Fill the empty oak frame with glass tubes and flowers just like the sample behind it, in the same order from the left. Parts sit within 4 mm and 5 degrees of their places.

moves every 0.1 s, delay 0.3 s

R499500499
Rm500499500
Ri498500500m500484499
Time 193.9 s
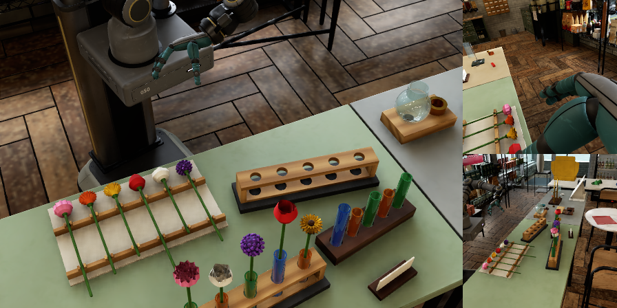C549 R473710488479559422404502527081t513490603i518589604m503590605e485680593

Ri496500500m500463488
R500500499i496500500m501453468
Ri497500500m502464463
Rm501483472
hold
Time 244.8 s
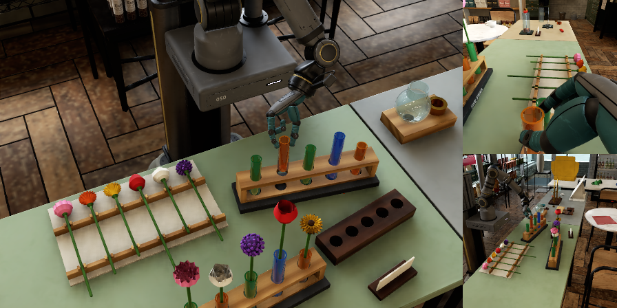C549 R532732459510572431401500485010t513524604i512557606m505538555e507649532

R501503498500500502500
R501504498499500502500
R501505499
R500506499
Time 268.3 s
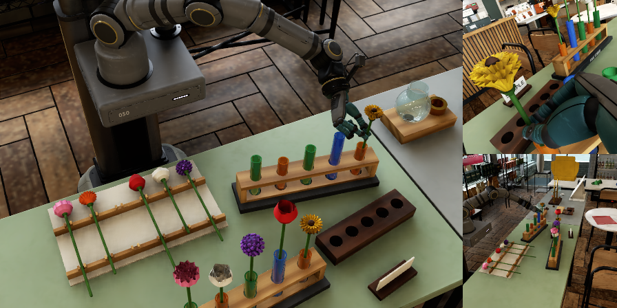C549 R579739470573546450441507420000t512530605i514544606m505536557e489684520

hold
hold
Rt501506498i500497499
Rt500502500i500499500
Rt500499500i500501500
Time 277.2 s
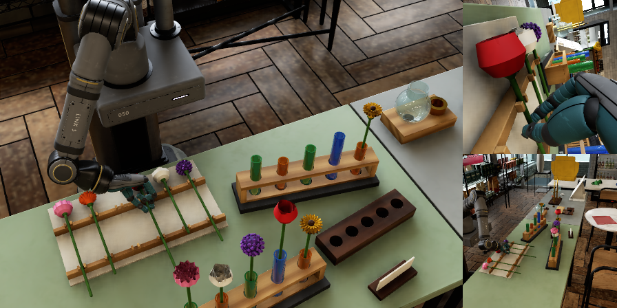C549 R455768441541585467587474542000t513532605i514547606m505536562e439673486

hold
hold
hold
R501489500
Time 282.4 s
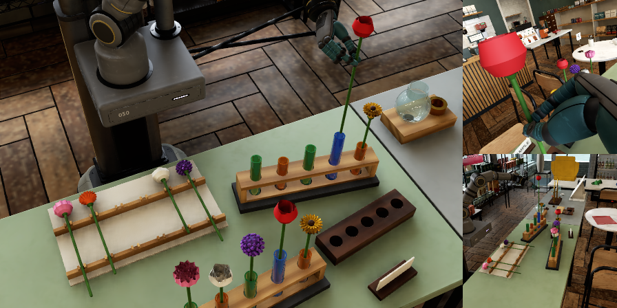C549 R563680466570547447441498419000t513533605i514547606m505536557e468656525

R498498498
hold
hold
hold
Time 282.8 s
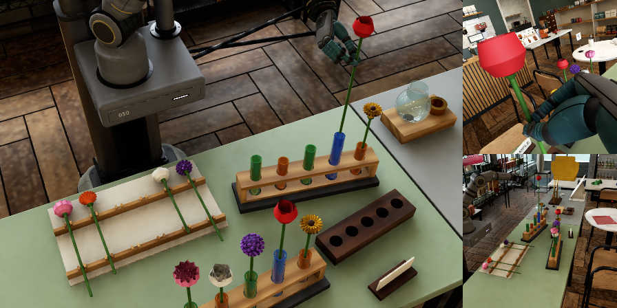C549 R563680466571547447441498419000t513533605i514547606m505536557e467656525

R500501500
R501503501500500501500
R503505501500500502500
R503505501
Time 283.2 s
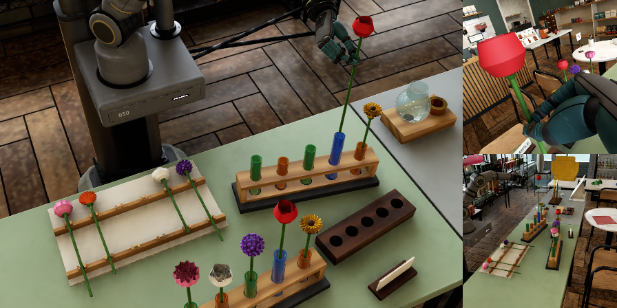C549 R563680466571547447441498419000t513533605i514547606m505536557e467656525

R502505500
R500504500
R499504499
R498504499
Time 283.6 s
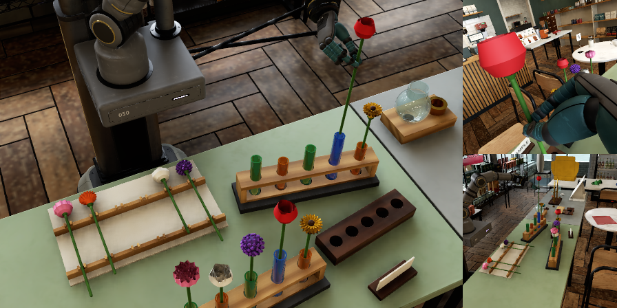C549 R564682467570548447441497419000t513533605i514547606m505536557e469657525

hold
hold
hold
R500508500501500500500
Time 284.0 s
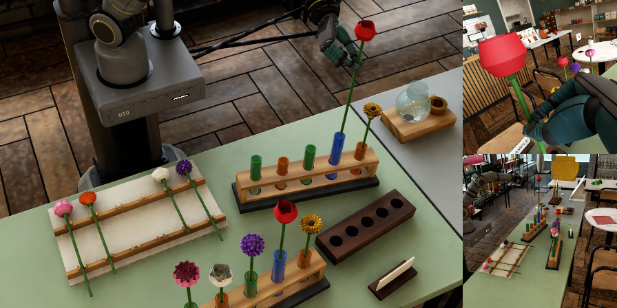C549 R564684467570548447441497419000t513533605i514547606m505536557e469657525

R500517500
R500527500
R500532500501500500500e506504502
R499535500
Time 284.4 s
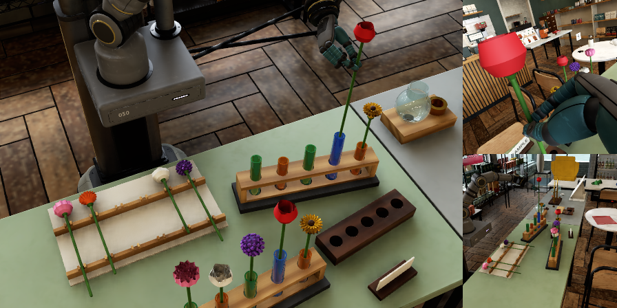C549 R565685467570549447441497419000t513533605i514547606m505536557e469658525

R499536500
R499535499
R499535499
R499535499
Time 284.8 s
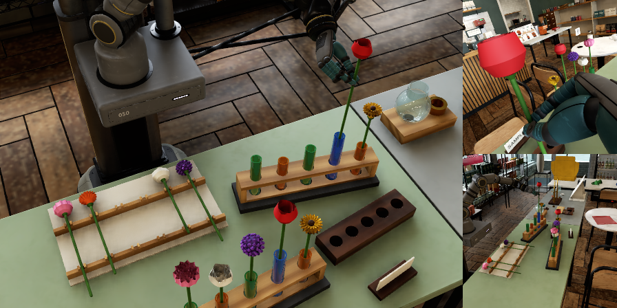C549 R565695467570549448441498419000t513533605i514547606m505536557e471659525

R499535500
R499530500
R499524499
R499516499
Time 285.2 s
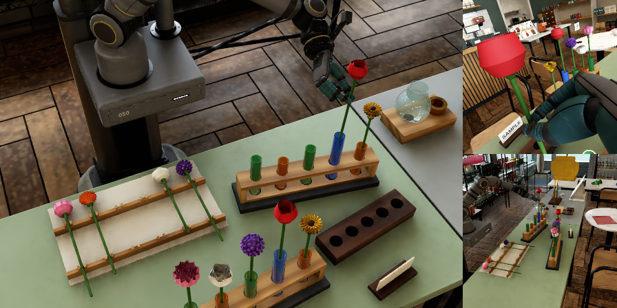C549 R565710467570549448441498419000t513533605i514547606m505536557e475662524

R499509499
R499505500
R499503500
R499503499
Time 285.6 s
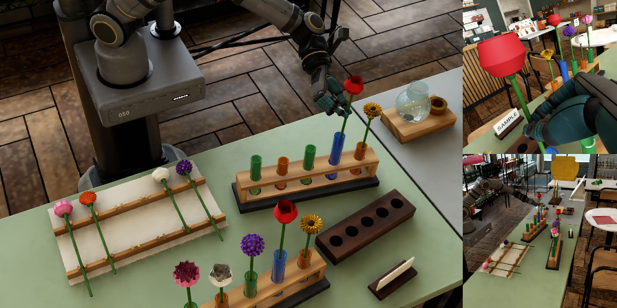C549 R565718467570549448441498419000t513533605i514547606m505536557e476664524

R499502499
hold
hold
Rt500504499i500496499
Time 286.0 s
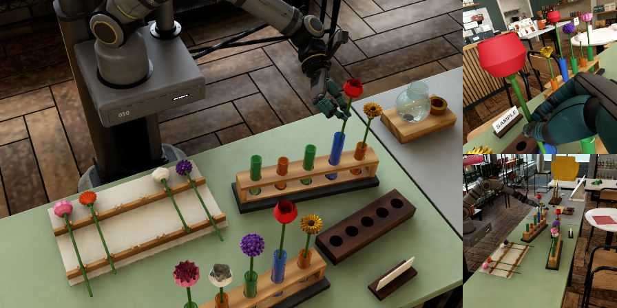C549 R565719467570549448441498419000t513533605i514547606m505536557e477665523

Rt500501500i500499500
Rt500499500i500501500
Rt500499500i500501500
Rt500498500i500502500
Rt500497500i500503500
Rt500494500i500505500m500500501
Rt500494499i499505499m500500502
Rm500501503
Rm500501503
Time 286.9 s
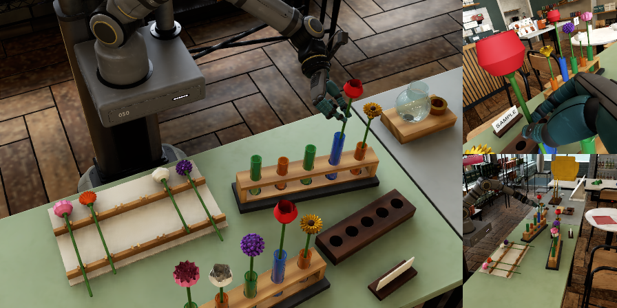C549 R565720467570549448441498419000t513531605i514549606m505536557e477665523

R498499500m500500502
R492494505m500500502
R484490510
R477489512498498502500
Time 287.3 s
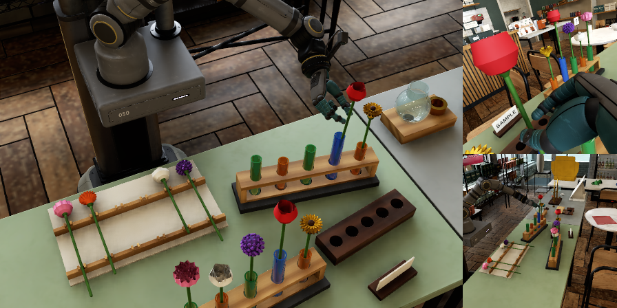C549 R565720467570549448441498419008t513525604i513554605m505537560e477665523

R474493509496495503500m500500501
R473499503493491505500
R472505497490487506500
R471509494488485507500
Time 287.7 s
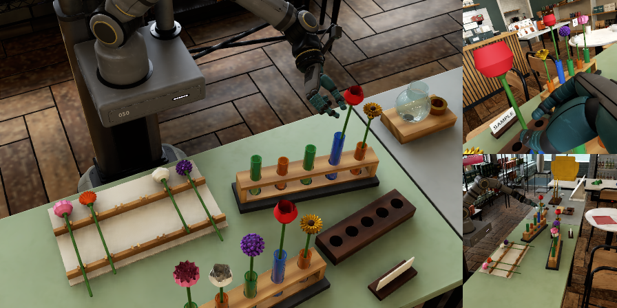C549 R560717470570549448442497419008t513525604i513554605m506537562e473661525

R471511493488484508500
R471512494488484508500
R471512494488484508500
R470512493488483508500
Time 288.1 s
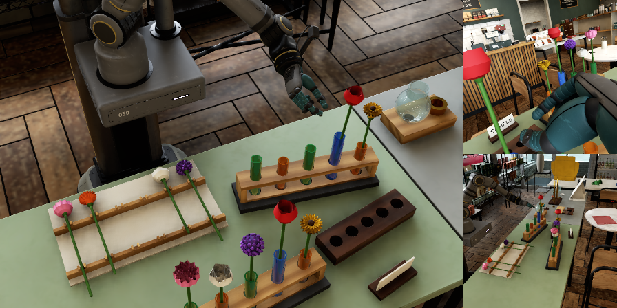C549 R551718470573548452454484413008t513525604i513554605m506537562e466655527

R471512494488483508500
R471512493488483509500
R472512493487483508500
R472512493487483508500
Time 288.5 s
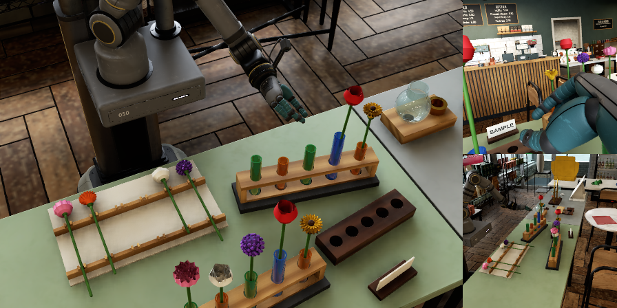C549 R541722469577549460475466409008t513525604i513554605m506537562e460652527

R472513494487483508500
R472513494488483508500
R473513493488483508500
R473513493488483508500
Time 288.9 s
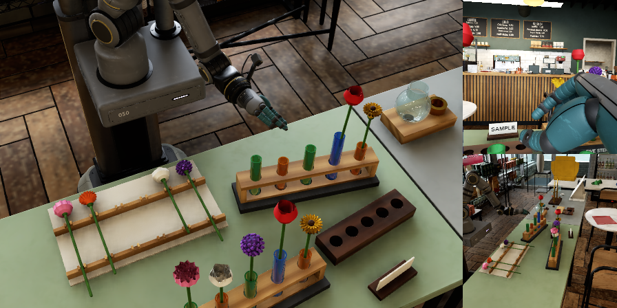C549 R530727467579552469498451413008t513525604i513554605m506537562e457651524

R473513493488483508500
R473513494488483508500
R473513493487483508500
R474514493487483508500
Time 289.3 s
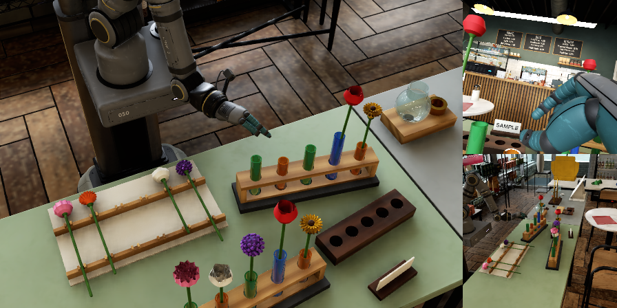C549 R521732465579556477521439424008t513525604i513554605m506537562e456652519

R474514493488483508500
R474514494488483508500
R473514494488483508500
R474515494487483508500e504514482
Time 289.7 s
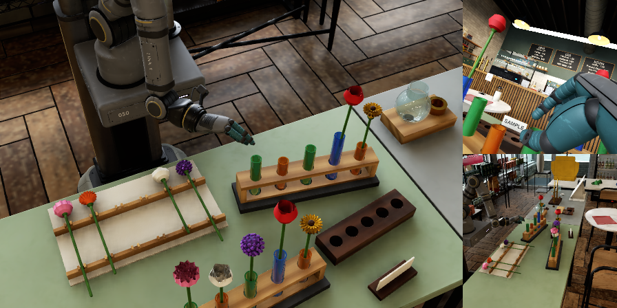C549 R511737463577561484542431440008t513525604i513554605m506537562e455655512

R474515494488483508500
R475515494488483508500
R474515493488483508500
R475515493487483508500
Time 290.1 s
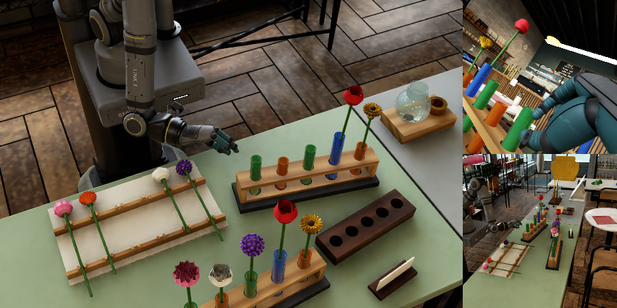C549 R501742461574567490559429462008t513525604i513554605m506537562e455659505

R475515494487483508500
R475516494488484508500
R474516495488484508500
R474516494488484508500
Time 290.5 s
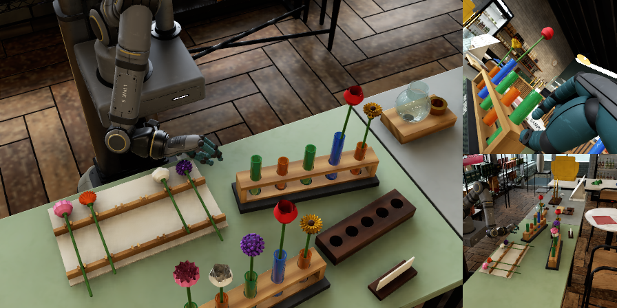C549 R492748459568573494572432487008t513525604i513554605m506537562e456665498

R475515494488484508500
R479514495489485508500
R482511496491487506500
R487508497493491504500
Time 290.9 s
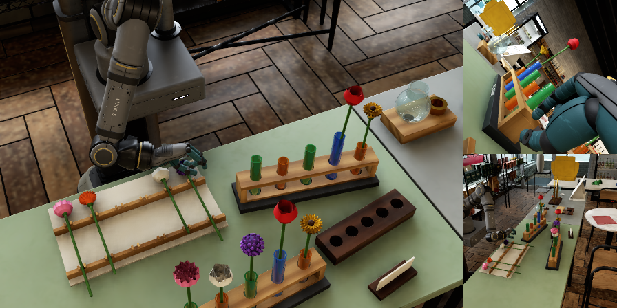C549 R481755457561579496579440515008t513525604i513554605m506537562e455671492

R492505498496495503500
R496502499
R499501500499499501500
hold
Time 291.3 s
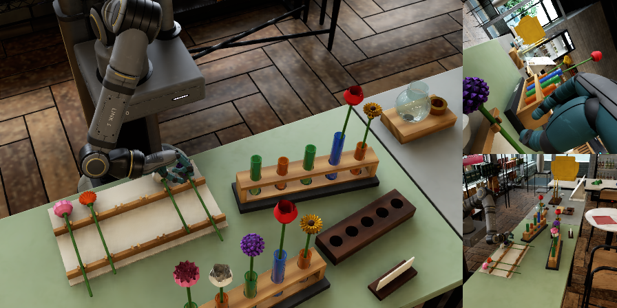C549 R476759456556583496579448532008t513525604i513554605m506537562e455674490

hold
hold
hold
hold
